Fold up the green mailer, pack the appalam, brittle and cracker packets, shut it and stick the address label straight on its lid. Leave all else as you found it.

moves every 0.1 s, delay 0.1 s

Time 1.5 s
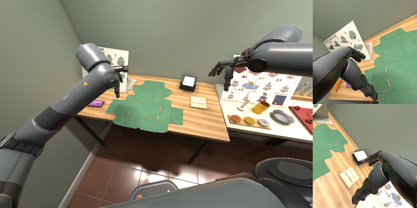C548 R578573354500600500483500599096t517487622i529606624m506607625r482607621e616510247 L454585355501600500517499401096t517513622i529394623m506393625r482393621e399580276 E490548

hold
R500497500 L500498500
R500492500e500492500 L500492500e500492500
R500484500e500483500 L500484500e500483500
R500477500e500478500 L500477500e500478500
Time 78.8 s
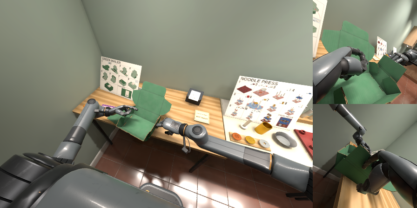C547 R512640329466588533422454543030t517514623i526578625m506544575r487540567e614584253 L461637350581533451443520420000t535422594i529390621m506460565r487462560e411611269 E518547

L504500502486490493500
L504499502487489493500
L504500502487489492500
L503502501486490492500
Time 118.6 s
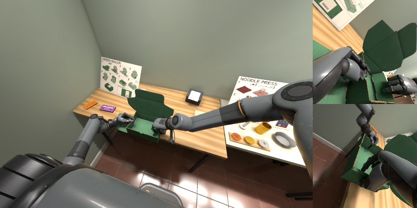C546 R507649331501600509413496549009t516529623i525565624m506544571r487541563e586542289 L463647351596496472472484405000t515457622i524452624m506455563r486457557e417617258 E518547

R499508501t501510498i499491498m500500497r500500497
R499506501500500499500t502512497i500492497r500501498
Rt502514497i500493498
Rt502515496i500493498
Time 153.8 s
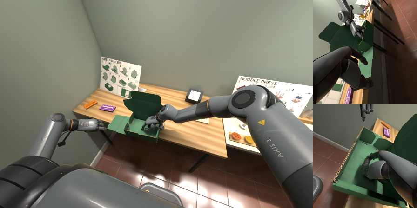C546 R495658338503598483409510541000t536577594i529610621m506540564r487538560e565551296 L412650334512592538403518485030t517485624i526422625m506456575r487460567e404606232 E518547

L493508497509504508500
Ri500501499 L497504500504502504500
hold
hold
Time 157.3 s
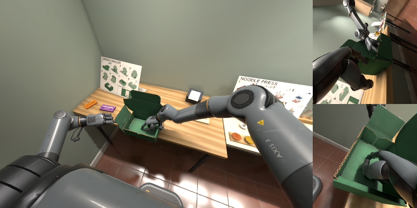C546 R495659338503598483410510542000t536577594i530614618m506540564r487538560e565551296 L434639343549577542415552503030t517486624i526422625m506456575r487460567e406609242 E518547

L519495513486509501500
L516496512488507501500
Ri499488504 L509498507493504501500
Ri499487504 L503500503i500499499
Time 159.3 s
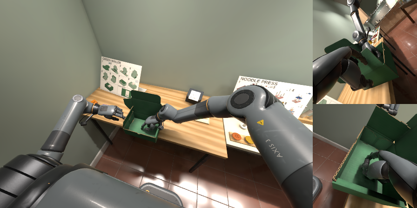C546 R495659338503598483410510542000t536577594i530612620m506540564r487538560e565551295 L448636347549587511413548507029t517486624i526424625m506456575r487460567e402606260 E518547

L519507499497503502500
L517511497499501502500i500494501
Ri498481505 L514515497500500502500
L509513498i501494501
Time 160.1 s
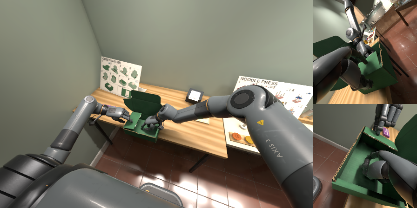C546 R495658338503599483410510542000t536577594i530611620m506540564r487538560e565551295 L455642346547588508412546508032t517486624i527419626m506456575r487460567e404608261 E518547

L504503502499501500500i500501499
Ri498479506 L509508504497504500500i500502500
L509509504497505501500t500497500i500504500
L505506504499502504500t500494500i499506500m500500499r500500499
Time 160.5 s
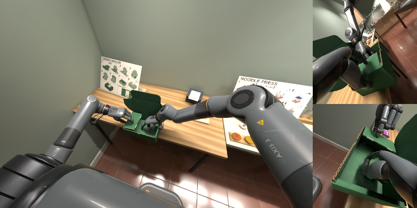C546 R495658338503599483410510542000t536577594i530611621m506540564r487538560e565551296 L457643346547588504412547510031t517486624i527420625m506456575r487460567e405608263 E518547

Ri498480505 L501503502501500506500t501486498i499513498m500500497r500500497
Ri498479505 L500501501501500507500t502477495i498523495
L500502501501500508500t501485497i499515497m500500497r500500497
Ri498481505 L502503501501500509500i500506499m500500497r500500497
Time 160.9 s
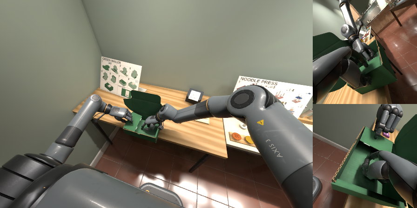C546 R495658338503599483410510542000t536577594i529609621m506540564r487538560e565551295 L457645346539592504408538511012t517475622i525435623m506456572r487460564e405607265 E518547

Ri498481504 L502503501501500510500t500496500i500497502m500500497
Ri498482504 L502504501502500511500t500497500i500496502r500499499
L502506501502500513500
L501511501502500516500t500498500i500501500
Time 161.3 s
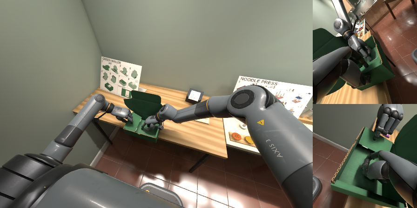C546 R495658338502599483410509542000t536577594i529609621m506540564r487538560e565551296 L457646347522597506403521512012t517472622i525432624m506456569r487459562e402605266 E518547

L500513501502500515500t500499500m500500501
Ri498482503 L499512502501500511500
L497510502501500507500r500501501
Ri498482504 L497507502501500504500m500500501
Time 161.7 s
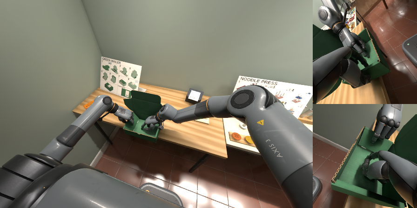C546 R494658338502599483410509542000t536577594i530610620m506540564r487538560e565551295 L456650347506599508401504513011t517472623i525432624m506456570r487459562e400603267 E518547

Ri498481504 L497505502500500502500
L497504502500500502500t501497500i500505499
L496504502
L495504502t500497500
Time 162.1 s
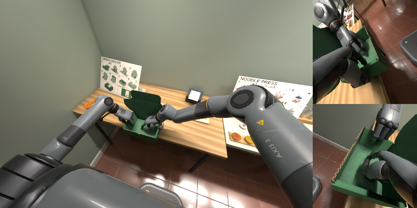C546 R494658338503599483410510542000t536577594i530610620m506540564r487538560e565551296 L456650347503600509401502513008t517469623i525433624m506456570r487460563e400603267 E518547

Ri498480505 L495504502i500505500
Li500505499
Ri498479505 Lt500499500
hold
Lr500500501
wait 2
Ri498479506
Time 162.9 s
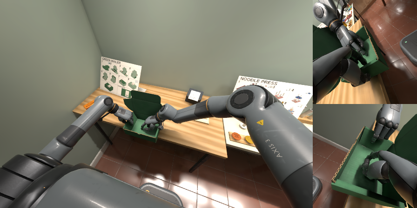C546 R494658338503599483410510542000t536577594i530610620m506540564r487538560e565551296 L455650347503600509401502513007t517467622i525433624m506456570r487460563e400603267 E518547

hold
hold
Ri498480505
Ri498481505
hold
hold
Ri498480504
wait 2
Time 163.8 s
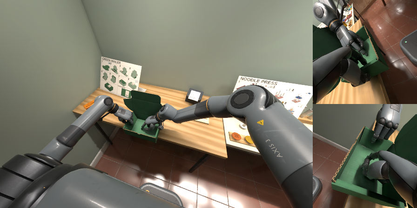C546 R494658338502599483410509542000t536577594i529610621m506540564r487538560e565551296 L455650347503600509401502513007t517467622i525433624m506456570r487460563e400603267 E518547

Ri498481504
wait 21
Ri498481505
hold
hold
hold
hold
hold
hold
hold
hold
hold
hold
hold
hold
hold
hold
Ri498481504
hold
hold
hold
hold
hold
hold
hold
Ri498481505
hold
hold
hold
hold
hold
hold
Ri498480505
hold
hold
hold
hold
hold
hold
hold
hold
hold
hold
hold
hold
hold
hold
hold
hold
hold
hold
hold
L497501501
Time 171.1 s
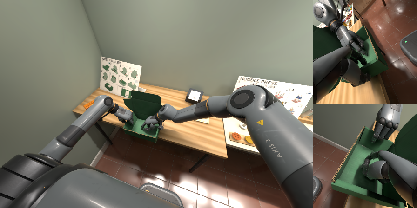C546 R494658338503599483410510542000t536577594i530610621m506540564r487538560e565551296 L455650347503600509401502513007t517467622i525433624m506456570r487460563e400603267 E518547

L497499501499499499500
L498497501499500497500
L499495501499500497500t500498499i499508498
L500496501t500497499i499508498r500500499
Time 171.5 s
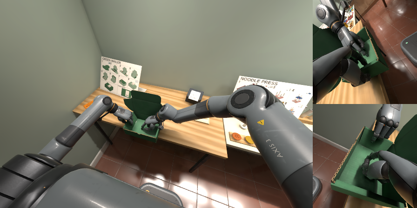C546 R495658338502599483410509542000t536577594i529609621m506540564r487538560e565551295 L455649346506599508401505513005t517467622i525434624m506456571r487460563e400602266 E518547

Lt500496499i499509498m500500499
Ri498482504 Lt500495499i499509498
Lt501494499i499509498r500499499
Lt501493498i499510497m500500499
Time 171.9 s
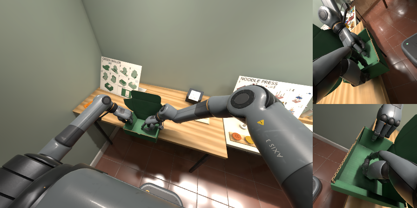C546 R495658338502599483410509542000t536577594i529609621m506540564r487538560e565551295 L455648346506599508401505512002t517465622i525436624m506456570r487459562e400602266 E518547

Lt501491497i499512496r500500499
Lt501491497i499513496m500500499r500500499
Lt501490497i499514495m500500499
Ri498483504 Lt502489497i499515495m500500498r500500499
Lt502488496i499516494r500500499
R505511496499499494500 Lt501490497i499512496
R503508497505498494500 L501500501500500499500t500497499i499504499m500500501
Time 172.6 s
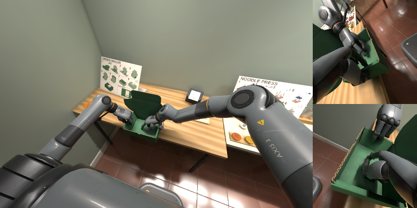C546 R495658338502599483410509542000t536577594i529609621m506540564r487538560e565551295 L455648346506599508401505512001t517464622i525437624m506456567r487459561e400602266 E518547

R501506498511497494500i499483504 L502499501500500498500t500501500i500499500r500500501
R500503500515497495500 L503498501500500498500t500501500i500499500
R499502501516497497500i499486503 L504497501500500498500t500501500i500498500
R496502504515497500500i499488502 L504497500499500498500t500501500
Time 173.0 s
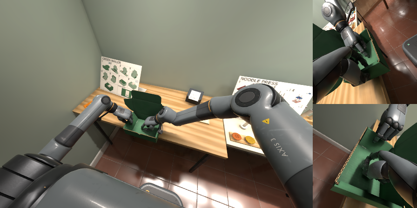C546 R494658338505600499409505540000t536577594i529604622m506540564r487538560e568549295 L456648346509599508401507512005t517467623i525434625m506456568r487459561e400603266 E518547

R490503507514498503500i500495501 L503498500499500498500
R483506513511499508500i500501500 L502499500t501498499
R479508516508500512500i501505499 L501500500i500501499
R479508515506500512500i501506499 Lt501496498
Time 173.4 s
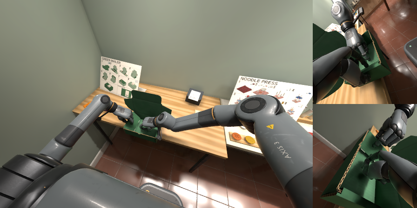C547 R489659342498598518408491537000t536577594i528595624m506540564r487538560e574560292 L457647346511599507401510512010t516471623i525433625m506456568r487459561e400603266 E518547

R480507512505500510500i501507499 Lt501495498i500502499
R483504508i501507499
R485502505502501502500i501508498 Lt501494498i500502500
R486501504
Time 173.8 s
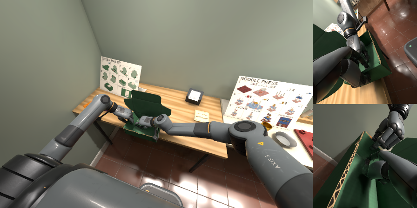C547 R480662347485596524410477536000t536577594i529601624m506540564r487538560e574579287 L457647346511599507401510512009t517470622i525434624m506456568r487459561e400603266 E518547

R488500503i501508497 Lt502491498
R492500502i501510497 Lt502489498
Lt502487498
Ri502517495 Lt502485497
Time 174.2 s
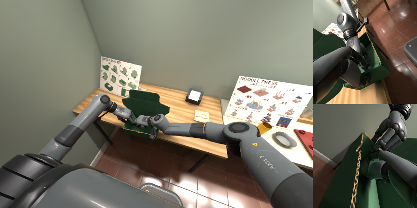C546 R476662349484595525410475537000t536577594i528597624m506540564r487538560e571580287 L456647346511599507401510512012t516474623i525436624m506456568r487459561e400603266 E518547

R497501500i502518494 Lt502484497
Ri502519494 Lt503484496
Ri502519494 Lt503483496
Ri502516494 Lt503483495
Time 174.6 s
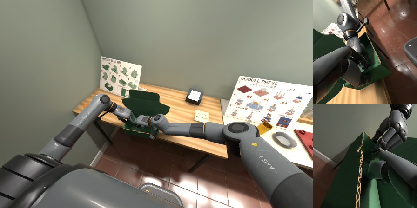C547 R476662349484595525410476537000t536577594i529603623m506540564r487538560e571580287 L456647346510599507401510512009t517471623i525436624m506456568r487459561e400603265 E518547

Lt502484495
Ri502514493
Ri502515493
hold
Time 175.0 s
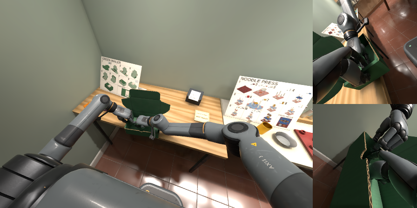C547 R476662349485596525410476537000t536577594i529609621m506540564r487538560e570580287 L457646346511599507401510512002t518465621i525436624m506456568r487459561e400603265 E518547

hold
Lt500492498
R500498499i501510496 Lt500493498
R516493498500499500500 Lt500494498
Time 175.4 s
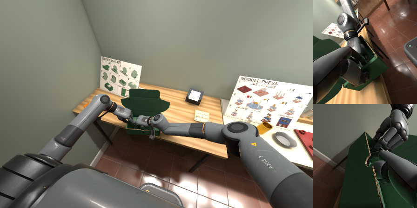C547 R476662349485596525410476537000t536577594i530611620m506540564r487538560e570580287 L457646346511599507401510512001t518463621i525436624m506456568r487459561e400603266 E518547

R534486496500499499500 Lt500495499
R543478493499498495500 Lt500498500
R542473488498497491500i499494503 Lt500500501i500501500
R535468484498498490500i499490504 L500501501500495501500t500501500i500502500
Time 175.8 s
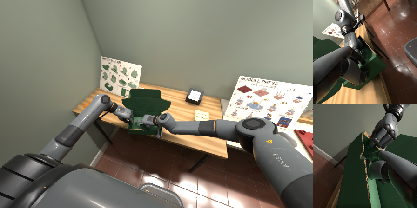C547 R490656346489596524408481535000t536577594i531621616m506540564r487538560e583565288 L457647346511599507401510512000t518460620i525435624m506456568r487459561e400603265 E518547

R529465481498499490500 L499502502501489503500t500501500i500503500
R524469481498500492500i500496502 L499503501501485504500t500502500i500503500
R523476481499500495500 L500502501500485504500t499506503i500499501m500500507r500501506
R528486476501500498500e520475488 L501503501500491504500t499509503i500500501m500500506r500501505
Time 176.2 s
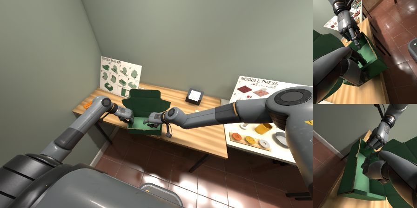C547 R502643338500598522406492534000t536577594i530611620m506540564r487538560e588542288 L457648347505599509400506495000t517462621i525437624m506456569r487459562e401604261 E518547

R535494471502500500500i500499500e534489480 L500504501500497503500t500506502i500501500m500500505
R537499469502500502500 L500504500500500503500i500502500r500500501
R534503469502500502500 L500503500500500503500t500497500i500501500
R523520480 L500503499t500495500
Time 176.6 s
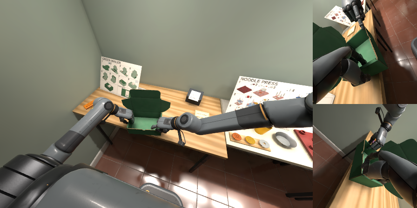C547 R515640327500597525407491534000t536577594i529610621m506540564r487538560e600540281 L457649347501600509401501490006t517469624i525437625m506457574r487460566e400604261 E518547

R509536493501500500500 L499504499t500495500
R501529500500500500500 L498506500500500503500t500496500
R500512501 L498509500499500506500t500496500
L498511500499500506500t500496500
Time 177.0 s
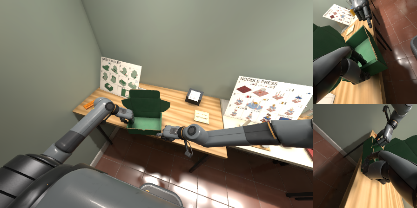C547 R521651322499596526407490534000t536577594i530610621m506540564r487538560e607552275 L457650347497599509401498489000t517463624i525437625m506457572r487460567e400604262 E518547

L498512500498500504500t500496500
L498514499498500504500t500499499i500503499
L498515499498500504500t500496498i499506498m500499503r500500499
L498517499498500504500t501493497i499508497m500499500r500500497
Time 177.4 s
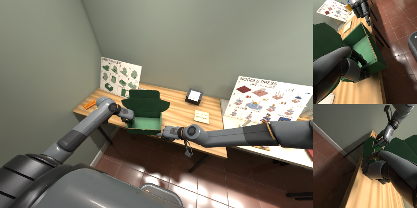C546 R521651323499596526407490534000t536577594i530610621m506540564r487538560e607553276 L457651348491599510401492489000t517462624i525438625m506457569r487460567e400603264 E518547

L498518499497500504500m500499499
L497517499497500503500m500499499r500500497
Lr500500497
Lm500500501r500500497
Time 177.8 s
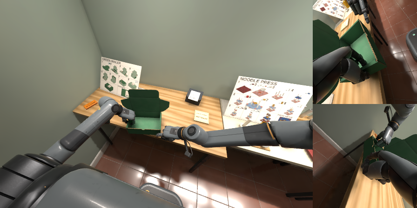C546 R521651323499596526407489534000t536577594i530610621m506540564r487538560e607553276 L457652348487599509401488489000t516463623i525442623m506455562r487460563e400603266 E518547

Lr500500497
hold
Lr500499497
hold
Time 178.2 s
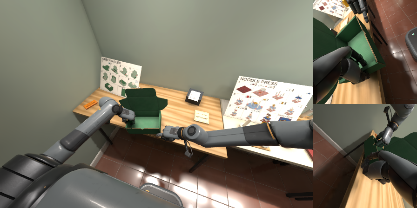C546 R521651322499596526407490534000t536577594i530610621m506540564r487538560e607552276 L457653348486599509401487489000t516463623i525442623m506455560r487460560e400603265 E518547

hold
R499500503 Li500504500r500499499
hold
R499501503
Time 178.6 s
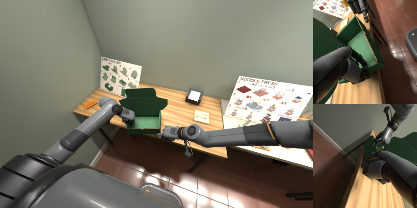C546 R521651323499596526407490534000t536577594i530610621m506540564r487538560e607552276 L457653348486599509401487489000t516463623i525442623m506455560r487459557e400603265 E518547

hold
hold
hold
R502502507500499500500 L498512498t502489497i500506498r500499500
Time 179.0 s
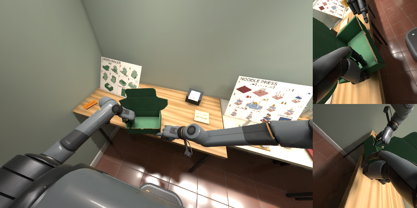C546 R520651323499596526407490534000t536577594i530610621m506540564r487538560e607553276 L457653348486599509401487489000t516463623i525442624m506455560r487458557e400603265 E518547

R504504513500497500500 L498514498t502486496i499509497
R505505516500497500500
R504505515500497500500 L497512498t503485495
R502504510 L497507498498499497500
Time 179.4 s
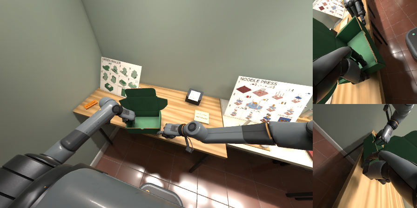C546 R522653328498596527405489531000t536577594i530610621m506540564r487538560e607555276 L457653348486599509401487489000t515464624i524443624m506455560r486457557e400604266 E518547

L496501498499498494500
L497496498500498492500
R500500501 L499492500500498493500
R505500503500503500500 L506492508500500495500
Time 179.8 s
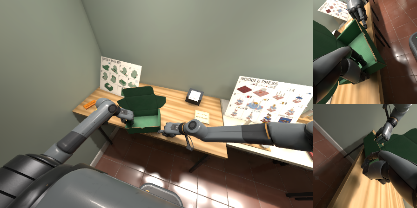C547 R523653329498596526405490530000t536577594i530610621m506540564r487538560e608557274 L456652347494599508401495486000t516464624i524443624m506454562r486457557e400604262 E518547

R510500505500505500500 L514496517500504498500
R514500508500507500500 L520499524500507500500
R517501511500508500500 L522500529500508500500
R518501512500508500500 L524500531500508500500
